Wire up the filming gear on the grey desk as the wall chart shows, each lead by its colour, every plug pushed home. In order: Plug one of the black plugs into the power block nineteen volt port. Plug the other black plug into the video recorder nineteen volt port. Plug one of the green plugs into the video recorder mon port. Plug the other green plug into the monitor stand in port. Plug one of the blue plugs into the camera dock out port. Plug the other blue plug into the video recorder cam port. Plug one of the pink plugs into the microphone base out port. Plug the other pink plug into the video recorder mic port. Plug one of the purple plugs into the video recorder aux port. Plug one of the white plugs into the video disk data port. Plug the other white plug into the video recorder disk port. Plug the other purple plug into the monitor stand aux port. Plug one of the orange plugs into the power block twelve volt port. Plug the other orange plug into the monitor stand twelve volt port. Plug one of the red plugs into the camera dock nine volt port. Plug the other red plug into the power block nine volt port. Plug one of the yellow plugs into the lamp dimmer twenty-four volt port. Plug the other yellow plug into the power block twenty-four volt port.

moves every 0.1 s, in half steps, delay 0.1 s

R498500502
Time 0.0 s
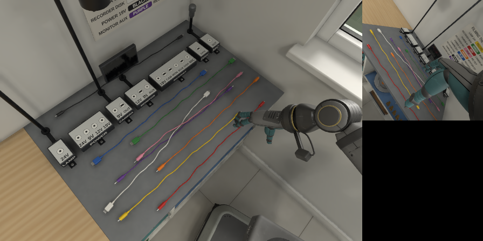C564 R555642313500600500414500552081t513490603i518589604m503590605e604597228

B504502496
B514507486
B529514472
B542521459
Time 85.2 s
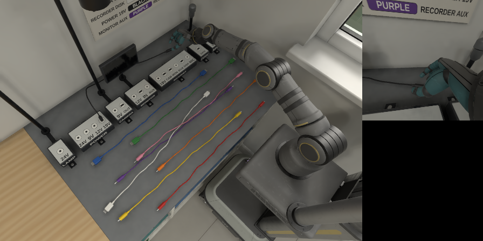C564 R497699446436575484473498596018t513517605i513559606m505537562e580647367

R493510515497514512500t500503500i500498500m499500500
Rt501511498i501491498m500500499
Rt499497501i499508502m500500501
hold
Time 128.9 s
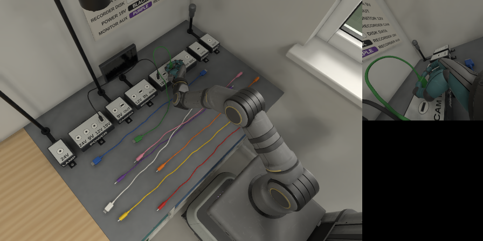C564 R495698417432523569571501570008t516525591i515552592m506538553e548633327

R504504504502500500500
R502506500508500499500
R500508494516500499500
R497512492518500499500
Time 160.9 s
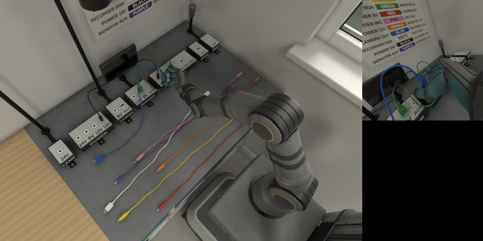C564 R489679386412534533533496594008t515524591i516552593m506538553e554608306

R413500435490550519500
R398500424493552515500
R386502417497548510500
R377510412500544504500
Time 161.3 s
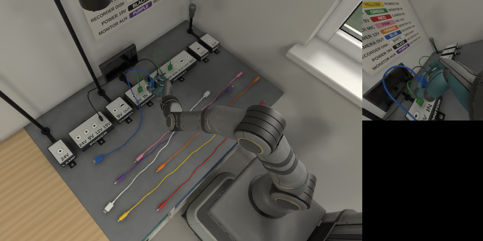C564 R476679378418525552555506583008t515524591i516552593m506538553e545612300

R376526420500534500500
R381542434500524498500
R403560462
R427568488
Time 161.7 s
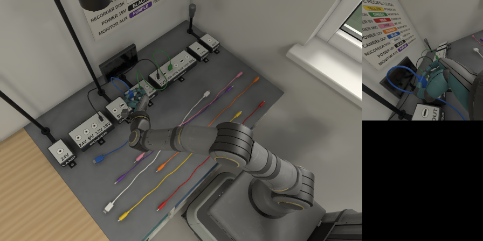C564 R458681366430524567570506571008t515524591i516551593m506538553e532624296

R453562506
R473548514
R487530511
hold
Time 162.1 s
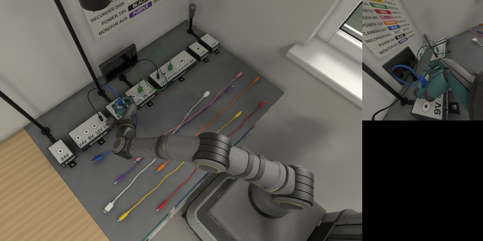C564 R448691365432524569572506569008t515524591i516552593m506538553e524638297

hold
hold
hold
hold
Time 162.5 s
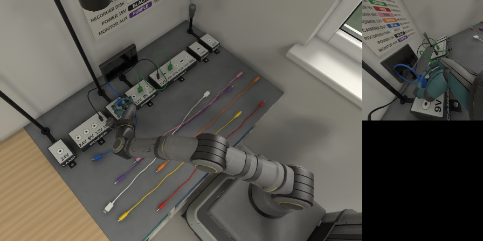C564 R447693366432524569572506569008t515524591i516552593m506538553e524640297

R500498502
hold
hold
hold
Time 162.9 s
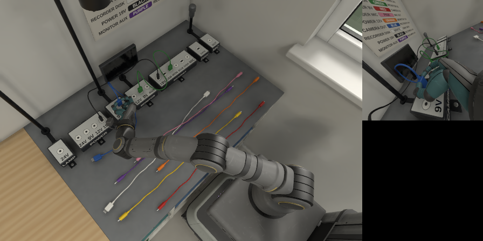C564 R447693366432524569572506569008t515524591i516552593m506538553e524640297

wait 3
R502498502
hold
hold
R503512512500508502500
R502526520500514504500
R504530524500514504500
R504526520500510502500
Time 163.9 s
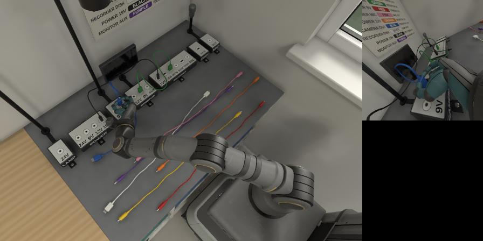C564 R447694367433524571574506567008t515524591i516552593m506538553e523643298

R505516514
R503510510
R501508508
R502506506
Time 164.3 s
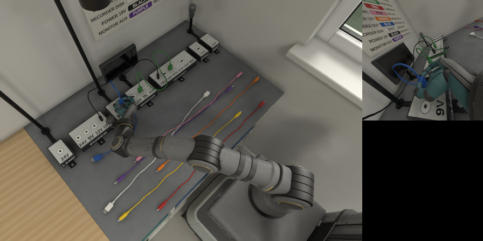C564 R448698370436523574577507564008t515524591i516552593m506538553e522648299

R504504506
hold
R502506500508500501500
R500508496514500499500
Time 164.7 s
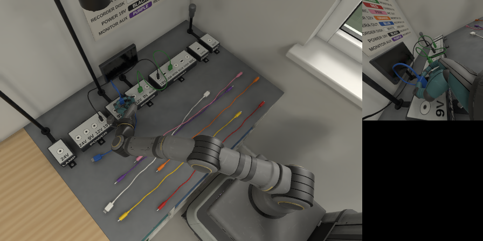C564 R448698370436523574577507564008t516524591i516552593m506538553e522648299

R499512492518500499500
R497516492516500499500
R496514494512500499500
hold
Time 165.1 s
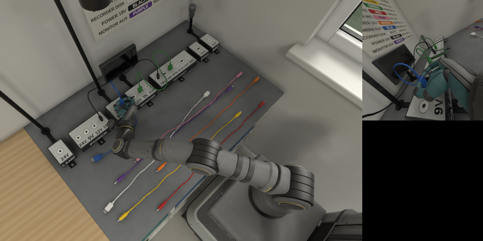C564 R448699370436518575577502564008t516524591i516552593m506538553e521652298

hold
hold
hold
R500512498498500498500
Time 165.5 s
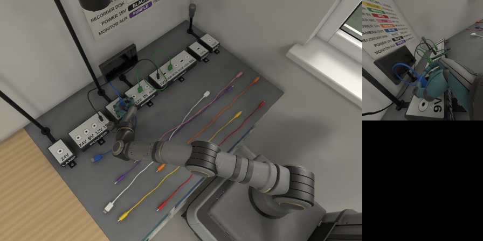C564 R448699369437515576577500564008t517525591i516552593m506538553e521654298

R498514496496500498500
R498518496
R498522498496500498500
R498526498496500498500
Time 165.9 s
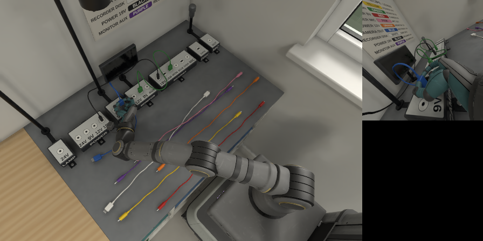C564 R448699369437516576577500564007t517525591i516552593m506538553e521654298

R498528498494498496500
R498528496
hold
R498516498
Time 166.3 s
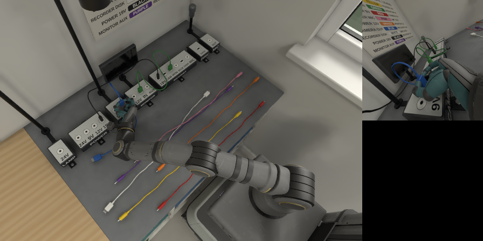C564 R448701369436518575576500565007t518525591i516552593m506538553e521654298

hold
hold
R500506500t499513494i501487493
R500498500t500501500i500499500
R500494500t500499500i500501500
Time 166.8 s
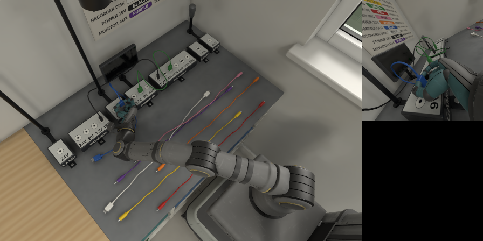C564 R448701369436518575576500565008t518525591i516552593m506538553e521654298

R500488500t500498500i501502500
R500480502t500497500i501502500
R500474502t500497500i500502500
R502478502i500502500
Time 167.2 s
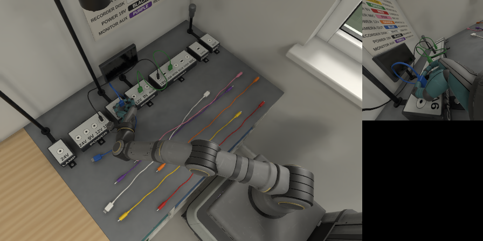C564 R447700369436519575576500565011t518523591i516555593m506538553e521652298

hold
Rt498501500i499501499m500499504
Rt497502500m500498506
Ri499500499m500498506
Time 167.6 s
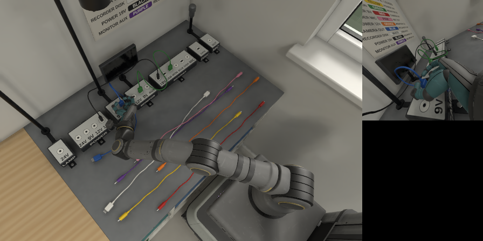C564 R448697369436519575576500565014t518521591i516556593m506537553e522650298

Rt498501499m500500505
Rm500501504
hold
hold
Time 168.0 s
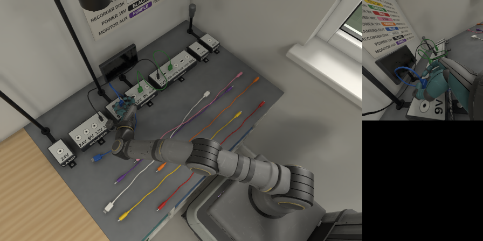C564 R448697369436519575576500565011t515522591i515556592m506536560e522650298

R511492489t499499500i499501499
R524482474
R537462459
R546442449498496498500i500501500
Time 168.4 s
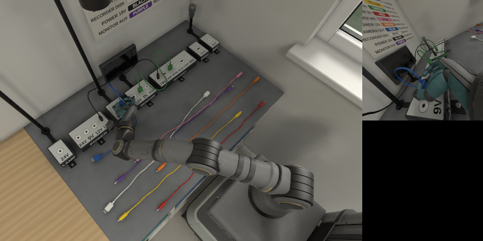C564 R449697368436519575576500565012t514522590i514557591m506537562e522648297

R550418450495486490500
R548404448493474481500
R536410447492466475500
R521430441490460473500e570390471
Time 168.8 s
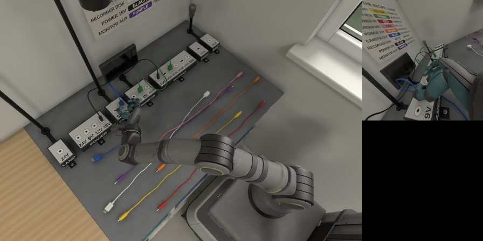C564 R455687360433523571572498569013t514522590i514558591m506537562e527630294

R505456442490456471500
R492478443490456473500
R486492449490454473500
R484502453490454475500
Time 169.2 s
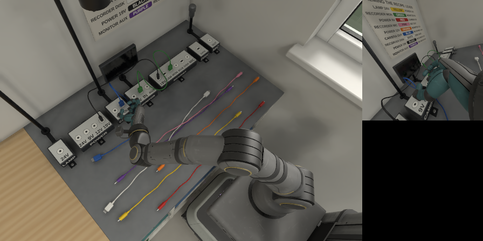C564 R456678351424536554555493583013t514522590i514558591m506537562e537616290

R483506459492452477500
R483508463492452477500
R481510464492452479500
R481512466492452479500
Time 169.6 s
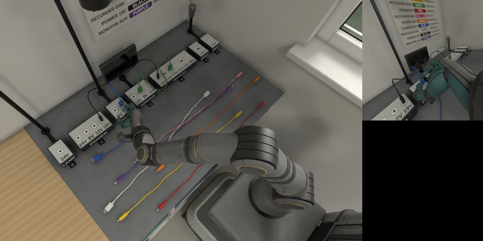C564 R453679343418548533532491594013t514521590i514558591m506537562e542611289

R481514466494450479500
R481514464494450479500
R479514464495450482500
R479516462495450482500
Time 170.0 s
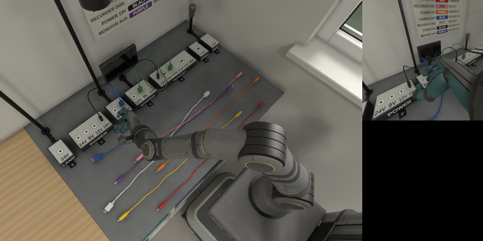C564 R450682337419558510507493599013t514521590i514558591m506537562e545608291

R477520460495448482500
R475526458495448482500
R474536454497448482500
R472548452497450484500
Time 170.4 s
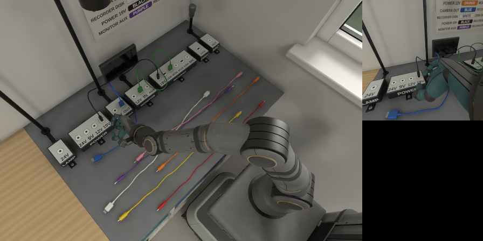C564 R447685330425565488480496598013t514521590i514558591m506537562e547608293

R473558458499454486500
R479566466499462488500
R486564479499474492500
R493556489
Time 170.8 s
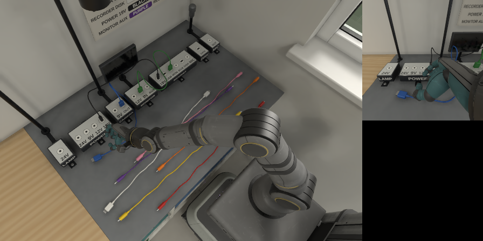C564 R443693323436571470457499590013t514521590i514558591m506537562e544612300

R498538496
hold
hold
hold
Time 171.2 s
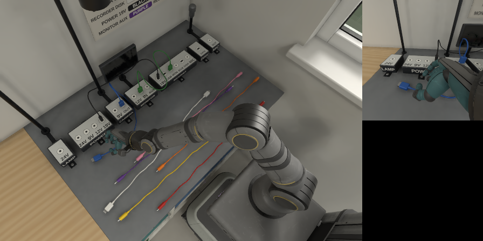C564 R442700321440572466451500587013t514521590i514558591m506537562e542616305

hold
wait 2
R494508500
R484518495500498500500
R475530488502496500500
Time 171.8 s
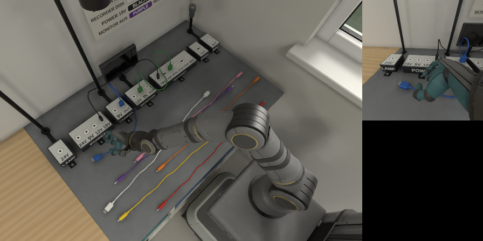C564 R441701321440572466451500587013t514521590i514558591m506537562e542616305

R469538486
R469544484502496500500
R471546486
R477544488
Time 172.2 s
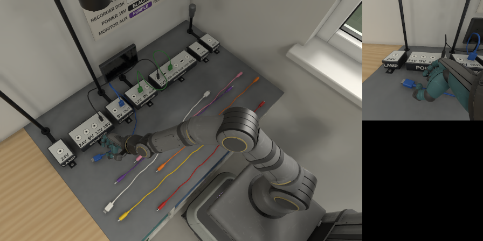C564 R437707319441572465449500586013t514521590i514558591m506537562e538621305

R483538491
R491530493
R496524498500500500500
hold
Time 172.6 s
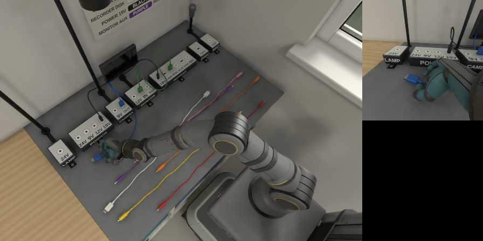C564 R434713317441573465449500586013t514521590i514558591m506537562e534626305

hold
hold
hold
Rt500502500i500498500
Rt501505500i501495500
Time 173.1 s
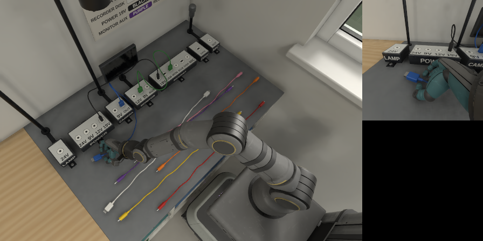C564 R434714317441573465449500586013t514522590i514558591m506537562e533628305

hold
Ri500495500
Ri500495500
Rt500501500i500495500
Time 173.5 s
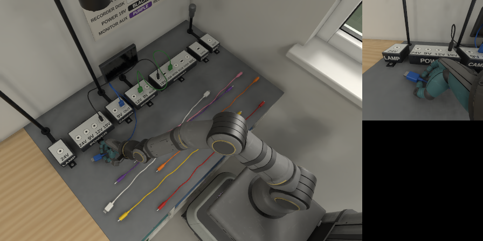C564 R434714317441573465449500586006t515526590i515552591m506537562e533628305

Rt500501500i501495500
Rt500502500i501495500
Rt500503500i501495500
Rt500504500i501495500
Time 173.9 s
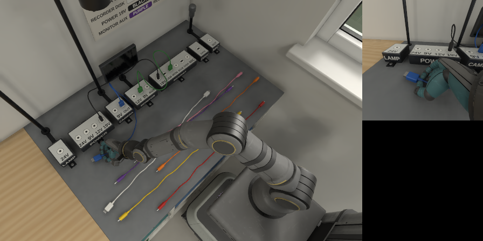C564 R434714317441573465449500586001t515528590i516546592m506537562e533628305

Rt500504500i500495499
Rt500501499i500499499
Rt500504498i500496498m500500499
Rt500505497i501495497m500500497
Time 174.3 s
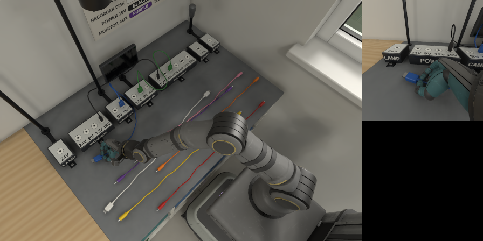C564 R434714317441573465449500586000t515529591i516544592m506537562e533628305

Rt500505498
R500494502m500500497
R500486502m500500497
R500472500
R502456500m500500497
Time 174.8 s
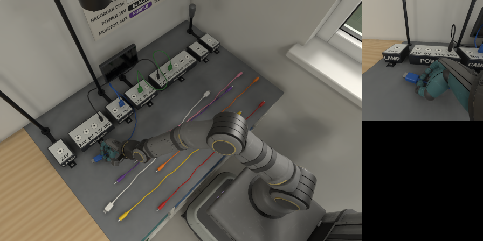C564 R434714317441573465449500586000t515529591i516544592m506537558e533627305

R502432500
R502412500
R500404500
R502412502
